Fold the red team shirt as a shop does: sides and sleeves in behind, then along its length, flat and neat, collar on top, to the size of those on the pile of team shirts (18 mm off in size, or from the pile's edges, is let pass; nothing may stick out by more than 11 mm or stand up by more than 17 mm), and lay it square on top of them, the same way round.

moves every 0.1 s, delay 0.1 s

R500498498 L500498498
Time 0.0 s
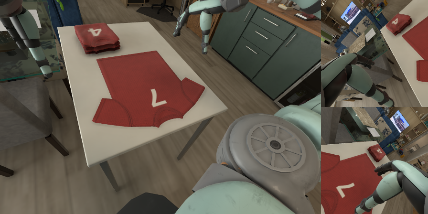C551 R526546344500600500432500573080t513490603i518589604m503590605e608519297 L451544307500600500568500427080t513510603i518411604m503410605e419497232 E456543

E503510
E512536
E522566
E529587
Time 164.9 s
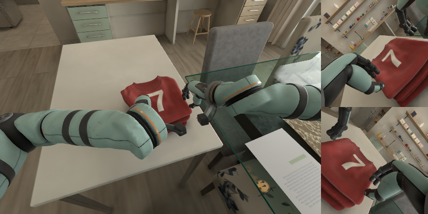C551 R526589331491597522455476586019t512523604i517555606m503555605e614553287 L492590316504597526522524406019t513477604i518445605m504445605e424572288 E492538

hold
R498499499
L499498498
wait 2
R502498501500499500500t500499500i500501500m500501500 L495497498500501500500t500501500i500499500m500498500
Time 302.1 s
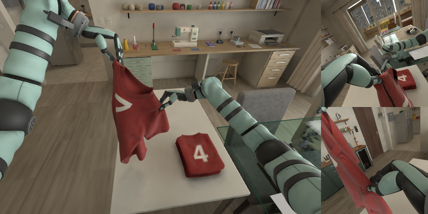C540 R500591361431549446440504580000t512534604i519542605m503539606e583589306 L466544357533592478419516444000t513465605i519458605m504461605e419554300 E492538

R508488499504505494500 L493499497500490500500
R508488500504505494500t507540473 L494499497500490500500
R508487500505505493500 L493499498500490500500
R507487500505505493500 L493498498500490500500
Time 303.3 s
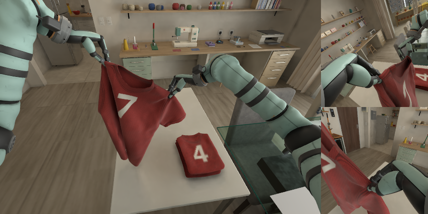C540 R508577363441577475461501592000t512534604i519542605m503539606e595572308 L458544356538592496454515413000t513465604i519459605m504461605e407562295 E492538

R502486499504505494500 L494499498501490500500
R502486498505505494500 L494499497501489500500
R502484499505505493500 L494498497500489501500t507459472e496503497
R502484499504504493500 L494499497500490501500
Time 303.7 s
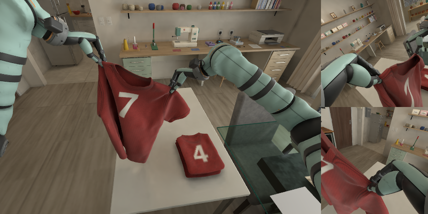C540 R510571364448584485469498595000t512534604i519542605m503539606e595566309 L456544356538592503469516406000t513465604i519459605m504461605e404563293 E492538

R502485499504504494500 L495499497500490500500
R502485498505505494500 L494499497500489500500i495529481
R501484498505505493500 L494499497500490500500
R501483499504505493500 L494498497500490500500
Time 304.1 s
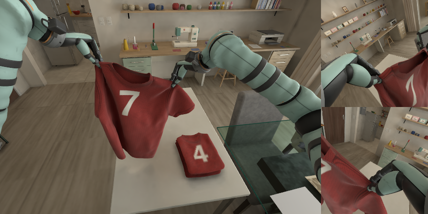C540 R511566364454589493474495596000t512535604i518541605m503539606e595561310 L453545356537593508482516403000t513465604i519459605m504461605e402563292 E492538

R501484499504505494500 L494498498500489500500
R501483499504505494500 L494499498501489501500
R501483499504505493500 L495499497501490501500
R500483498505505493500 L495499497500490500500
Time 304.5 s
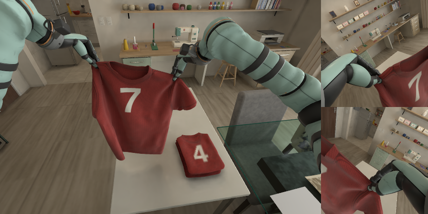C540 R512560364463593501481491598000t512536604i518540605m503539606e593553312 L451545356535593514498516401000t512465604i519459605m504461605e399562290 E492538

R500484498505504494500 L495498498500490500500
R500485499504504495500 L495498498500491500500e500499500
R500487499503504495500 L496499497500492500500
R500488498503503496500 L497499498500493500500
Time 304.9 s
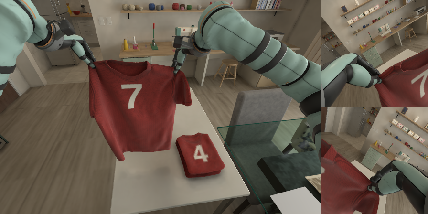C540 R512553365472595510487486598000t512536604i518540605m503539606e591546313 L449545355532593519512516402000t512465604i519459605m504461605e398561290 E492538

R500491498502502497500 L497498498500495501500
R500494499501501498500
L500499498500499500500
L500499499
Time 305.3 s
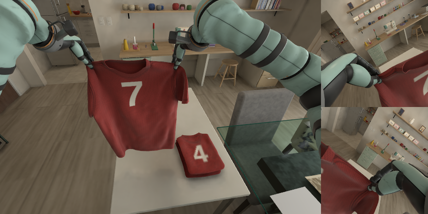C540 R512550365477596514489484598000t512536604i518540605m503539606e589543313 L447545355530593522519517403000t512465604i519459605m504461605e397560289 E492538

hold
R500498498
hold
hold
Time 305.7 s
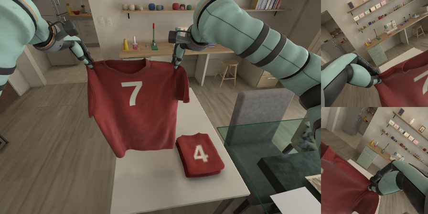C540 R512550365477596514489484598000t512536604i518540605m503539606e589543313 L447545355530593522520516403000t512465604i519459605m504461605e397560289 E492538

hold
L501498499
hold
hold
